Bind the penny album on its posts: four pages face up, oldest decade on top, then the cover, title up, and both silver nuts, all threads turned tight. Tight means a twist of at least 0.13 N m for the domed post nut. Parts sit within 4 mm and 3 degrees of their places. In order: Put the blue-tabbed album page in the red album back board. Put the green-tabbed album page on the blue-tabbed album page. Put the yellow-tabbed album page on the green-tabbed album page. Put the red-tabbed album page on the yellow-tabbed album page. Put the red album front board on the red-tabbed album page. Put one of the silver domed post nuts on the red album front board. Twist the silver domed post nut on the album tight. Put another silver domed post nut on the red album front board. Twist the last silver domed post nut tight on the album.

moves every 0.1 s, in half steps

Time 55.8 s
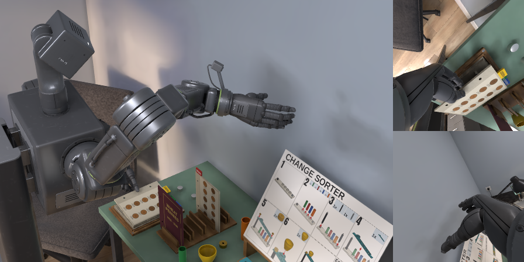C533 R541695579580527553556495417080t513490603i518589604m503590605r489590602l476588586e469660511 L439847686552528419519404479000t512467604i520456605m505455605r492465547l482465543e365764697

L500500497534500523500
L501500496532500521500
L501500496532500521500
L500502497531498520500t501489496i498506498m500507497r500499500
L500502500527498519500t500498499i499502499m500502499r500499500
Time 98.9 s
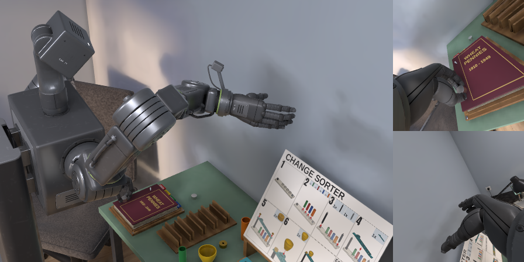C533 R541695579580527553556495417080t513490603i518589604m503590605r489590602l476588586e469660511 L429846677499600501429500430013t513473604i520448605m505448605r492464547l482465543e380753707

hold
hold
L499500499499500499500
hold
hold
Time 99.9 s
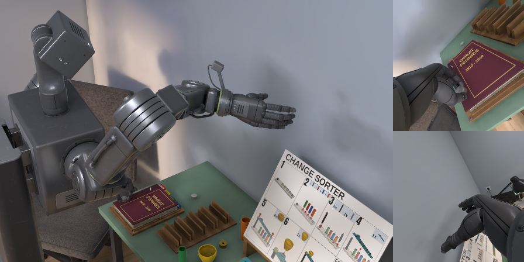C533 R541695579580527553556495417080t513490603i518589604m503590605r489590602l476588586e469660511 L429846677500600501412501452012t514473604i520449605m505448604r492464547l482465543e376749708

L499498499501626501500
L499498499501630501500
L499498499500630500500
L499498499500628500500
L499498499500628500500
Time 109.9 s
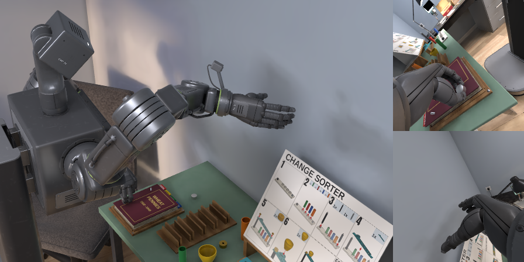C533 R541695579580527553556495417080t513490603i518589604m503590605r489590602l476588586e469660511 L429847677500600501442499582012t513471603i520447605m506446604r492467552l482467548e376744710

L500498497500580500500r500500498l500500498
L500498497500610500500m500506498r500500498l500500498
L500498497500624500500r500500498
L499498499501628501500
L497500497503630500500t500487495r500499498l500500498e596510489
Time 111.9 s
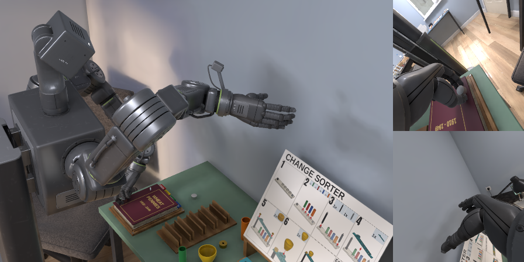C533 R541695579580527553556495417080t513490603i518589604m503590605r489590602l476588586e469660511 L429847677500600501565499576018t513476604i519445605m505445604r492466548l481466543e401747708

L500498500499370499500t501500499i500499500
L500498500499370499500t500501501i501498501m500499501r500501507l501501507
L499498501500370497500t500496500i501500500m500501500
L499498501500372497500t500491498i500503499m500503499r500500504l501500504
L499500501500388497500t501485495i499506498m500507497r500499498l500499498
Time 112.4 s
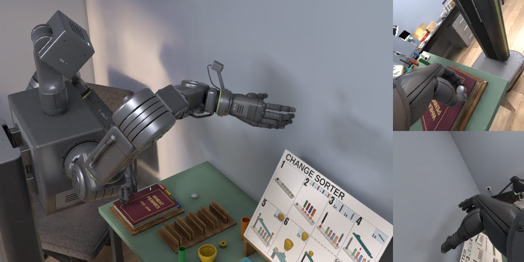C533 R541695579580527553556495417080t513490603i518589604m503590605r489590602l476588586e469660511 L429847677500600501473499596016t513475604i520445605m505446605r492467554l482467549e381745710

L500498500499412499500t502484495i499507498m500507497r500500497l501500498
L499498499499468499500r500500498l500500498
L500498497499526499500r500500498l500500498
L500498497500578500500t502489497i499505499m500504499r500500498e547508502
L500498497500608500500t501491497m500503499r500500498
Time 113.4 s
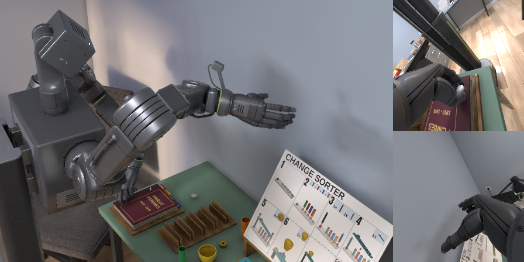C533 R542695580580527553556495417080t513490603i518589604m503590605r489590602l476588586e469660511 L429847677501600500552500586012t513473603i520447604m505449604r492466548l482465543e397748709

L497498497501628501500
L497498500501628501500m500504499r500499500
L497498500501626501500
L497498500503612500500e567494476
L497498500503586500500t501488497i500505499m500503499
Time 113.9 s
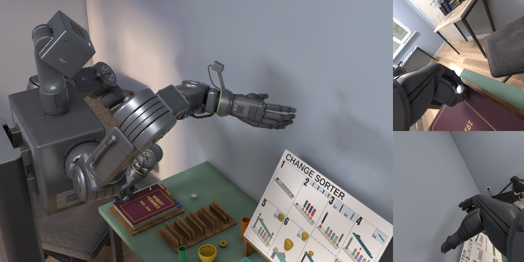C533 R542695579580527553556495417080t513490603i518589604m503590605r489590602l476588586e469660511 L429847677501600500600499507012t513473604i519447604m505449604r491465547l482465543e414748704

L497500500501530501500t500496499i500502500m500501500
L499500501500472500500t500501500i500499500m500499500
L497500503500420500500m500499500
L499500501500398500500t500502500i500498500m500498500
L499500501500420500500i500497500m500498500
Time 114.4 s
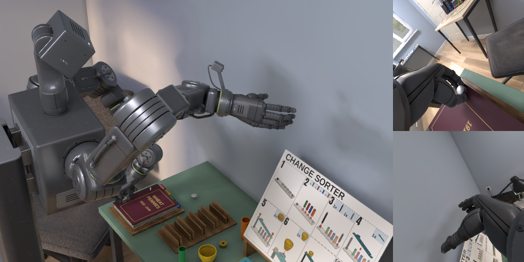C533 R542695579580527553556495417080t513490603i518589604m503590605r489590602l476588586e469660511 L429847677500600501597500526017t511476604i520446605m505447605r491465547l482465543e412748705

Li500499500
Lt502501500
L499498499500496500500
hold
hold
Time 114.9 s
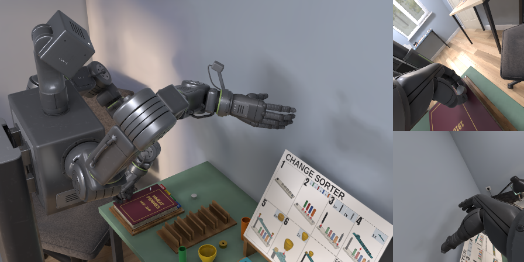C533 R542695579580527553556495417080t513490603i518589604m503590605r489590602l476588586e469660511 L429847677500600501590500544019t513476604i520445605m505445605r491465547l482465543e408748706

L499500499499456499500t500501500i500499500m500498500r500501503l500500502
L499500499500412497500t500502500i500498500l500502504
L499500501501380499500m500498500r500502504l500501503
L499498501500374500500
L499498501499372499500i500499501r500501502l500500501e414488515
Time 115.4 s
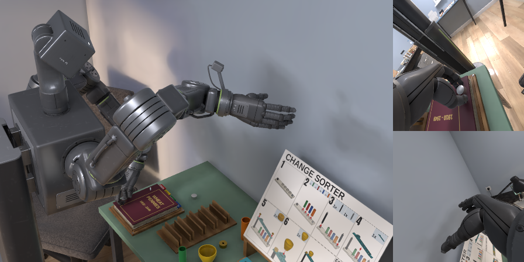C533 R541695579580527553556495417080t513490603i518589604m503590605r489590602l476588586e469660511 L429847677500600501549499587022t513478604i520443605m505443605r492467551l481466546e397748708

L499498501499370499500t500499501i500500501m500501501r500500504l501501504
L500498500500370497500t500497500m500501500l501501503
L499500499500374497500t500490498i500503499m500504499r500499500l501500501
L497500500500388497500t501484495i499507498m500508497r500500497l501500498
L497500500499412499500t501484495i499507498m500508497r500500497
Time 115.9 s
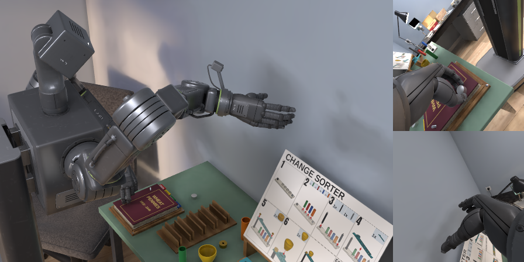C533 R541695579580527553556495417080t513490603i518589604m503590605r489590602l476588586e469660511 L429847677500600501457499590014t512473603i520446605m505447604r492466553l482467549e379744710

L499498499499468499500i499507498m500506498r500500498l500500498
L500498497499526499500r500500498l500500498
L500498497500580500500t503487495i499507498r500500498
L500498497500610500500t503486495r500500498l500500498
L500498497501624501500m500505498r500500498e586514499
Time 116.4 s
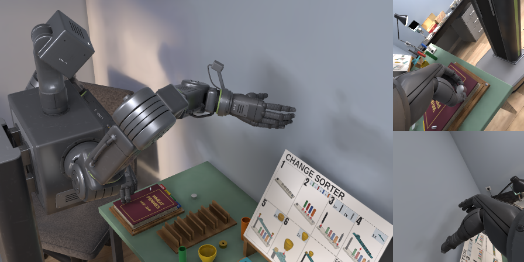C533 R542695580580527553556495417080t513490603i518589604m503590605r489590602l476588586e469660511 L429847677500600500476500597012t513472603i520446604m505448604r492467550l482467546e381746710

L499498496501628501500
L497498497501628501500t501486495r500499498l500499498
L497498497501628501500
L497498497501630501500
L496498499501630501500e591502478
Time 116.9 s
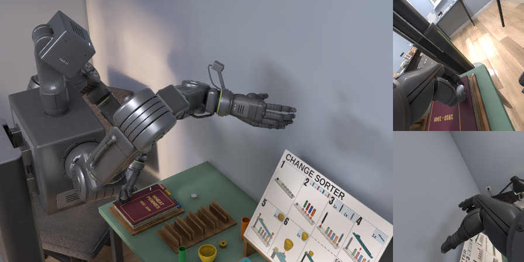C533 R542695579580527553556495417080t513490603i518589604m503590605r489590602l476588586e469660511 L430847677501600500559499581012t513472603i520447604m505448604r492466548l482466543e401748708

L496498499501630501500
L497498500501626501500r500499499l500499500
L497498500501612501500
L497498500501586501500t501489497i499505499m500504499r500499500
L497498500501530499500t500496499i500502500m500501500r500500501l500501500
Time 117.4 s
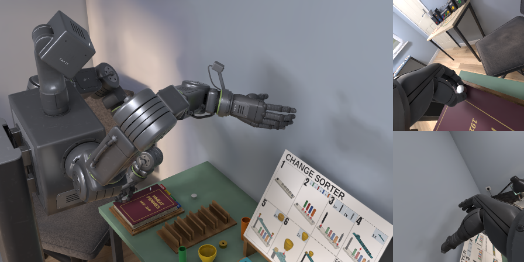C533 R542695579580527553556495417080t513490603i518589604m503590605r489590602l476588586e469660511 L430847677500600500600500495012t513472603i520447604m505448604r492465547l481465543e416748703

L496498501501472499500t500501500i500499500m500499500r500501501
L496500501500420500500t500501500m500498500r500501500
L497500500500392500500t500501500i500498500m500498500e449500520
L499500501499376499500t501501500i500498500m500498500
L500500500499372499500i500499500
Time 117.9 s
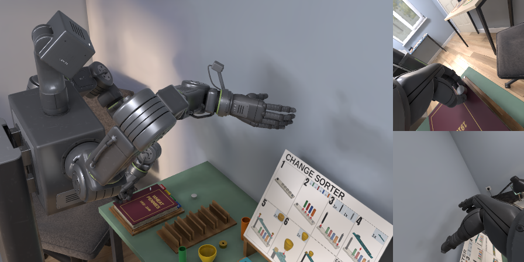C533 R542695579580527553556495417080t513490603i518589604m503590605r489590602l476588586e469660511 L429847677500600501590499545017t511476604i520445605m505446604r492466548l481466543e408748706

L499498501499370499500i500501500
L499498501499370499500i500501500
L499498501499370499500t502499499
L499498501499368499500t501501500i500498500m500498501r500500508l501501507
L500498503499368499500i500499500m500499501r500500506l501501505
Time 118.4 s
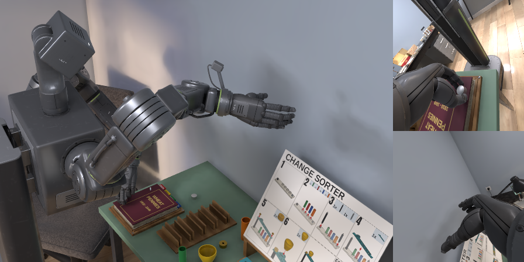C533 R541695580580527553556495417080t513490603i518589604m503590605r489590602l476588586e469660511 L429847677500600501513499599018t513476604i520445605m505445604r492466549l482466544e389747710

L501498501500372497500t500500501i500501501m500501501r500500507l501501506e422480504
L500498500500388497500t500497501i500503501m500504501
L500498500500412497500
L499500501500468500500t500495500i500504500m500504500
L500500500500526500500t500496499i500502499m500502499
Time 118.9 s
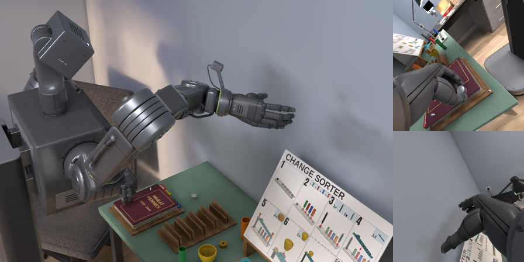C533 R541695579580527553556495417080t513490603i518589604m503590605r489590602l476588586e469660511 L429847677500600501443500582016t513475605i520447606m505447606r492466556l482467550e376743710

L500500500500578500500t501490496i499505498m500505497r500500498l500500498
L499500499500608500500t501484494i499508497m500507496
L499500499500622500500t500483494r500500497l501500498
L499498499501628501500i499508497m500507497l501500498
L499498499501630501500r500500498e596512489
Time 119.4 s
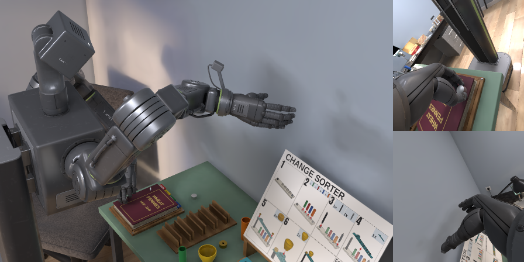C533 R542695580580527553556495417080t513490603i518589604m503590605r489590602l476588586e469660511 L429847677501600500514500599012t514473604i520449605m505449605r492466553l483467548e388747710

L499498499501630501500r500500498l500500498
L499500499501630501500i499507498r500500498l500500498
L499500499501628501500
L499500499501630501500r500500498l500500498
L499500499501626501500e579498475
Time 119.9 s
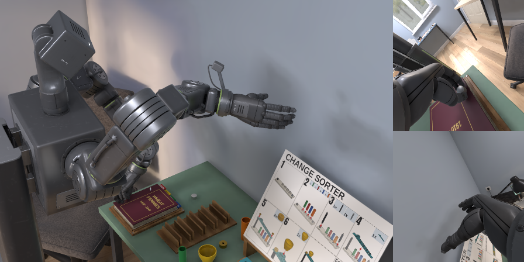C533 R542695579580527553556495417080t513490603i518589604m503590605r489590602l476588586e469660511 L429847677501600500590499543012t514473604i520449605m505449604r492467550l483467545e407749706

L499500499501612501500t499484494r499500498l500499499
L499500499501586501500t499488496i499505498m500505498r500500499
L499500499501532501500t499496499i500502500m500502500l500500501
L499500499501474499500t500501500i500499500m500499500r500500501
L497500500501422499500t500501500i500499500m500499500r500500501
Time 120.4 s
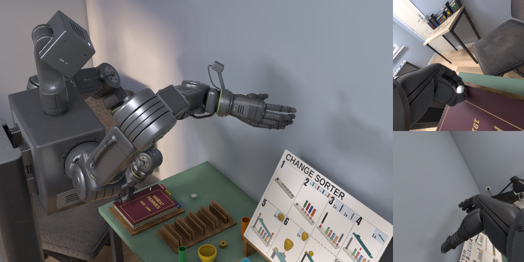C533 R542695579580527553556495417080t513490603i518589604m503590605r489590602l476588586e469660511 L429847677500600501600500497013t514474604i521449605m505448605r492467549l482467545e415748703

L499500501500392500500t500502500i500498500m500498500
L499500501499376499500t501502500i500497500m500498500
L500500500499378499500t501503500i500497500m500497500
L499500501499414499500i500497500
L499498501500456500500m500498500
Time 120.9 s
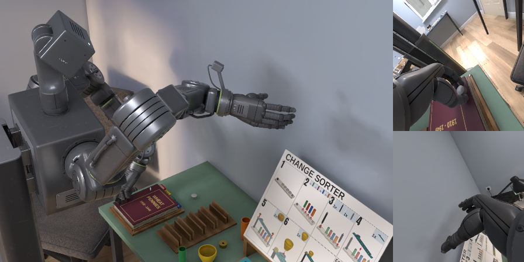C533 R541695579580527553556495417080t513490603i518589604m503590605r489590602l476588586e469660511 L429847677500600501574499567020t514477604i520445605m505445605r492467550l482467545e401749707

Lt501501500
hold
Lt499500500m500499500r500500502l500500501
L499500499500492500500i500499500l500500503
L499500499499456499500t498500500r500499504e476494507
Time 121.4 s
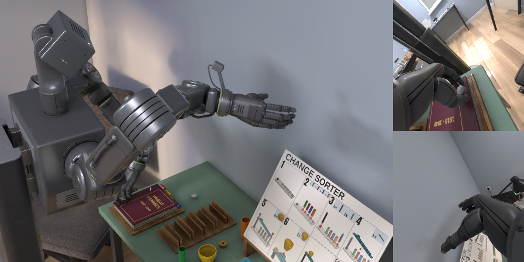C533 R542695579580527553556495417080t513490603i518589604m503590605r489590602l476588586e469660511 L429847677500600501566499576023t514479604i521444605m505443605r492467551l482467546e400749708

L499500499499414499500m500499500l500500503
L499500499499386499500i499499500
L497500500500374500500t500498500i499501500m500501500r499500502l500500502
L499500501500372500500t501494499i499502500m500503499l500500501
L499498501500374497500t501488497i499505499m500506498r500500498l500500498
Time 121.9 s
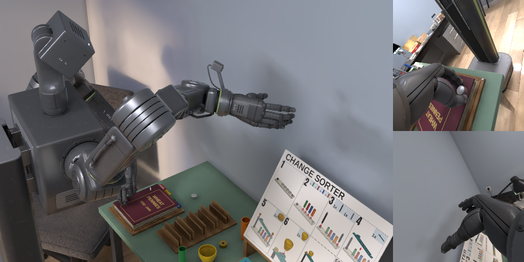C533 R541695579580527553556495417080t513490603i518589604m503590605r489590602l476588586e469660511 L429847677499600501492499600020t513477604i520444605m505444605r491466555l482467550e385746710

L499498501500388497500t502483495i499508498m500508497l501500498
L499498501500412497500m500506498
L499498499499468499500i499507498m500505499r500500498l501499498
L500498497500526500500r500500498
L500498497500578500500t503487496i499508498m500506499r500500498l500500498
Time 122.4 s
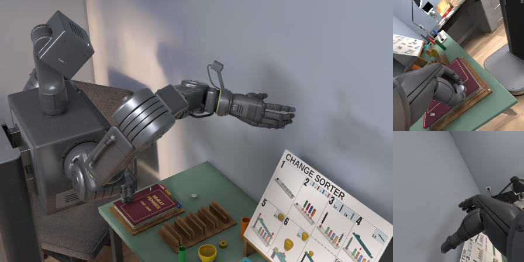C533 R541695579580527553556495417080t513490603i518589604m503590605r489590602l476588586e469660511 L429847677500600500448500585012t512472603i519446604m505448604r492466552l483466547e376744710

L500498497500608500500t503489497i500507499m500504499r500500498l500500498e571516500
L497498497500624500500t502490497i500506499m500502499r500500498
L497498497501628501500t501488496i499506498m500503498r500500498l500500498
L497500497501628501500t501486495i499507497m500504498r500499498l500499498
L496500499501628501500t502485495i499508498
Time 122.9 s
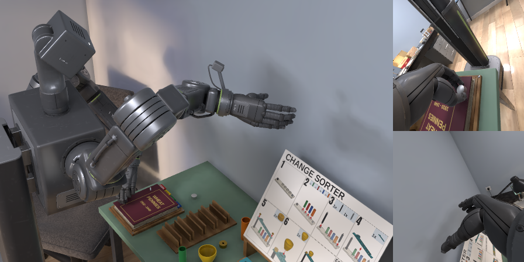C533 R542695579580527553556495417080t513490603i518589604m503590605r489590602l476588586e469660511 L429847677501600500534500594012t513473604i520447605m505449604r492466549l482466544e393748709

L496498499501628501500i499507498
L496498499503628500500r499499499l500499499e589504479
L496500499503628500500
L497500500501626501500
L497500500501610501500
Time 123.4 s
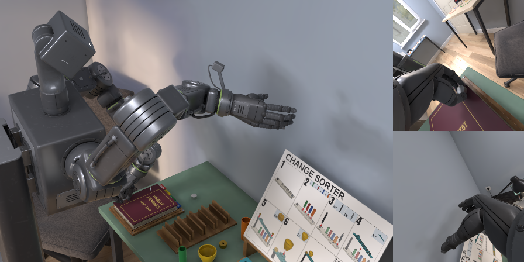C533 R542695579580527553556495417080t513490603i518589604m503590605r489590602l476588586e469660511 L429847677501600500594499533012t513473604i520447605m505449604r491464547l482465543e411749705

L497500500501584501500t501489497i499505499m500503499
L497498500500528500500t500496499i500502500m500501500
L499500501500472500500t500501500i500499500m500499500
L499500501500420500500t500501500
L499500501501390499500t500502500i500498500m500498500e449500520
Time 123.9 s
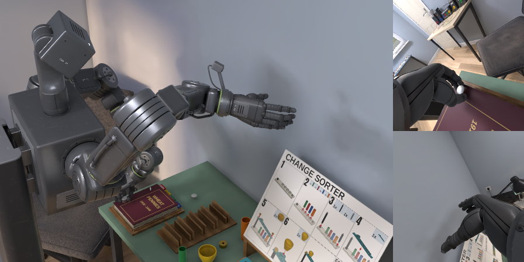C533 R542695579580527553556495417080t513490603i518589604m503590605r489590602l476588586e469660511 L429847677500600501600500509015t512475604i520446605m505447604r491464547l482465542e413749704

L497500500500374497500t501502500i500498500m500498500
L499500501499368499500i500499500
L499500501499368499500
L499498501499368499500
L500498500499368499500t502500500
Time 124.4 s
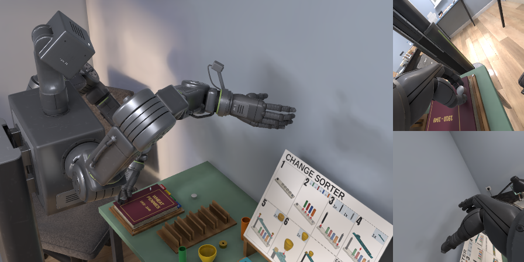C533 R541695579580527553556495417080t513490603i518589604m503590605r489590602l476588586e469661511 L429847677500600501550499586019t512477604i520445605m505446604r491464547l482465542e396748708

L500498500499366499500t501500500i500498500m500498501r500502508l501502508
L501498501499366499500i500499500m500499501r500502506l501502505e414480507
L500498503500370497500t500498501i500501501m500501501r500501507l500502506
L500498503500386497500t500496500i500503500m500504500
L500498503499410499500t500501500i500504500m500505500l500500502
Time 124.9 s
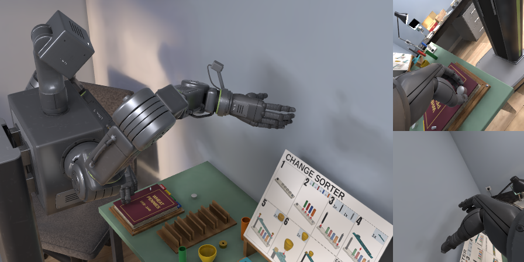C533 R541695579580527553556495417080t513490603i518589604m503590605r489590602l476588586e469660511 L429847677500600501458499591018t513476605i520445605m505446605r491466555l482467549e378744710

L500500503499466499500t500498500i500501500m500501500
L500500500500524500500t500492498i500503499m500503499r500500499l501500500
L500500500501578499500t501485495i499505498m500505497r500500497l501500498
L500500500500608500500t501482494i499508498m500507497
L500498500500622500500t501484494l501500498
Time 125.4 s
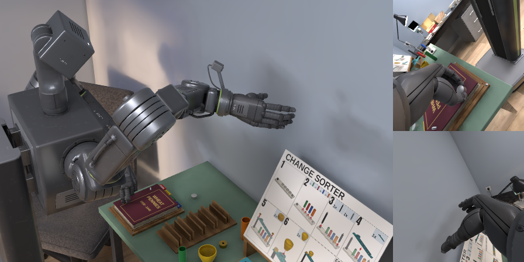C533 R541695580580527553556495417080t513490603i518589604m503590605r489590602l476588586e469660511 L429847677501600501477500597012t514473604i520448605m505448605r491466553l483467548e381746710

L500498500501626501500t499485495i499507498m499508497r500500498l500500498
L499498499501628501500r500500498e598512491
L499500499501628501500r500500498l500500498
L499500499501628501500r500500498l500500498
L500498497501628501500
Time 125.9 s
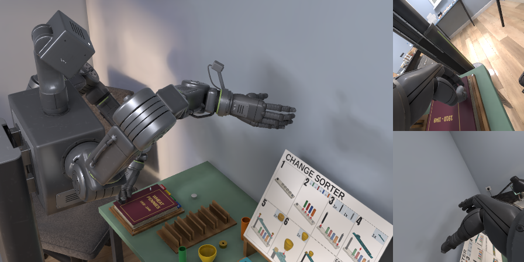C533 R542695579580527553556495417080t513490603i518589604m503590605r489590602l476588586e469660511 L429847677501600500567500574011t515473604i519449605m504449605r492466550l482467546e400749708

L500498497503630500500t497485494m501506497r500499498l500499498
L499498499503628500500
L499498499501612501500e565496478
L499498499501586501500t497488496i499505498m500505498r500500499
L499498499501532501500t499496499i500501500m500502500r500501500
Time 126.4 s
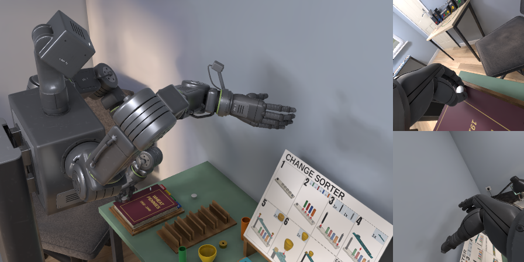C533 R542695579580527553556495417080t513490603i518589604m503590605r489590602l476588586e469660511 L429847677500600500600500495012t515473604i519449605m505449604r492465548l482466544e414748703

L499498499500478500500t500501500i500499500m499500500r500500501
L499498499500430500500t500501500i500499500m500499500r500500501l500500501
L497500500500402500500t500499500i500501500m500500499
L499500499500390500500t500499500i500499500m500500499
L500500500501388499500t498501500i500501500m500499500r500501506l501501506
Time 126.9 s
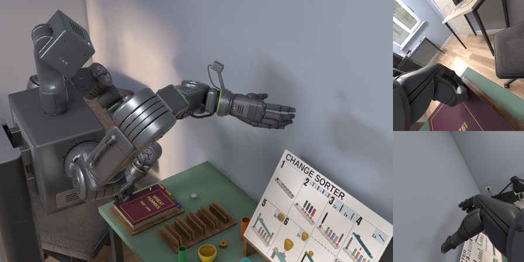C533 R541695579580527553556495417080t513490603i518589604m503590605r489590602l476588586e469660511 L429847677500600501592500539015t514475604i520447605m505447604r492466549l482466545e408749705

L500500500500400497500t499496499m500501500
L499500501499422499500t500490497i499505499m500504499r500500503l500500503
L499498501499472499500t502483495i499507498m500507498r500499498l500500498
L499498499500524500500t503483494i499508497m500508497r500500497l501500498e520498497
L499498499500572500500t503486496i499506498m500507498r500500498l501500498
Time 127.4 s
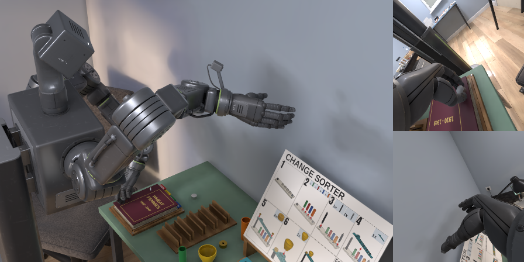C533 R541695580580527553556495417080t513490603i518589604m503590605r489590602l476588586e469660511 L429847677500600501568499574012t513473604i520448605m505448605r492466552l482467548e400749707

L499498499500598500500t502490497i499505499m500505498r500500498l501499498
L499498499500610500500t500490497r500500498l500500498
L499500499501612501500t498490497r500500498l500500498
L499500499503600500500t496490497i500506498r500500498l500500498e557496480
L499500499503580500500t497492498i500504499m500503499
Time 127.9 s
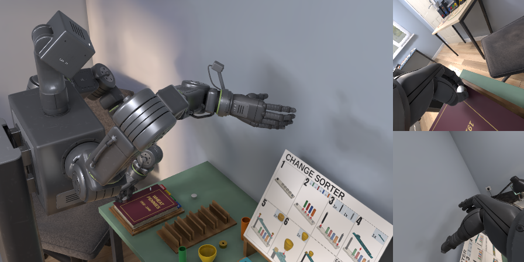C533 R541695579580527553556495417080t513490603i518589604m503590605r489590602l476588586e469660511 L429847677500600500600500504012t517473604i519448605m505449604r492466550l482467545e413749704

Lt499497499i500501500m500501500r500499500l500500501
L499498499500512500500t500501500i500498500m500499500r500500501
Lt499502500i500497500
Lt499503500i500497500m500498500
Lt499503500i500497500m500497500
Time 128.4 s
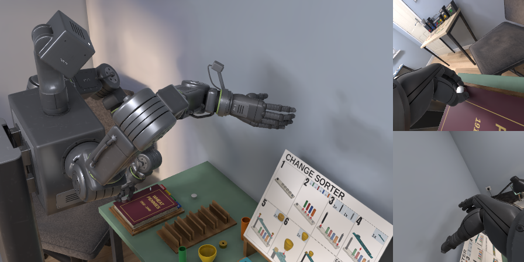C533 R541695579580527553556495417080t513490603i518589604m503590605r489590602l476588586e469660511 L429847677500600501599500487017t517475604i520446605m505447605r492466550l482467546e415749703

Lt500503500i500497500
Lt499502500i500497500m500497500r500500502l500500501
L499500499500494500500t497502500m500497500
L499500499500464500500l500500502
L497500500500430500500t497502500i500499500r500500502l500500502
L499500501500406500500
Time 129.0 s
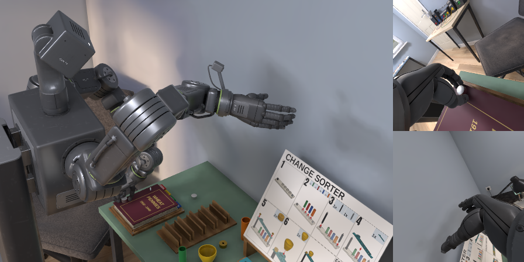C533 R542695579580527553556495417080t513490603i518589604m503590605r489590602l476588586e469660511 L429847677500600501600500499023t515478604i520443605m505442605r492466552l482467547e413749704

L499500501499398499500r500500502
L499498501499396499500l500500501
L497498500499396499500r500500502l501500501
L499500499499396499500e438494517
L499500499499396499500t499500500l500500501
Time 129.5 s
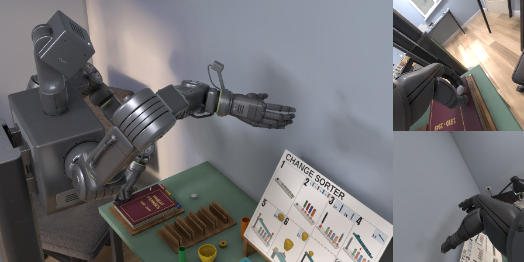C533 R541695579580527553556495417080t513490603i518589604m503590605r489590602l476588586e469660511 L429847677500600501566499575025t513480604i520442605m505442605r492466555l482467549e400749708

L499498499499396499500
L500498500500396500500t500497500i500501500m500501500
L497500500500396500500t501492498i500503499m500503499r499500498l500500499
L497500500500400497500t501486497i499506499m500506499l501500498
L497498500500416497500t500499501i500502501m500502501r500500501l501500500
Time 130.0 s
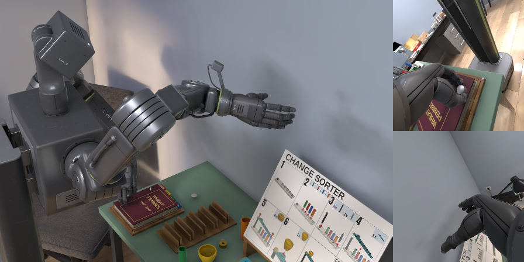C533 R541695579580527553556495417080t513490603i518589604m503590605r489590602l476588586e469661511 L429847677500600501493499600016t513474603i519445604m505445604r491466554l482467549e384747710

L499498499500440497500t500497500i500501500m500501500r500500501
Lt502488496i500505498m500504498r500499499l500500499
L500500497500494500500t503477490i499510496m500510495r500500497
L500500497500516500500t502482493i499509497m500507497
L500498497500532500500t502482493i498511497m500509497r500500498l501500498
